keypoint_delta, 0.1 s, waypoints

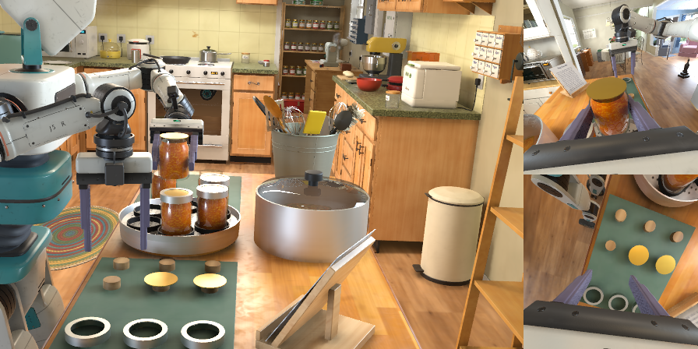R -248 432 1083, 0 100 1, 98 0 20, 87. L -187 360 1401, 7 34 -94, -100 0 -7, 71. Camera 561, 1 26 97, 100 -5 0

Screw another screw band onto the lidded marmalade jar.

R495512476503500490498499509 L498499500513500499493500500
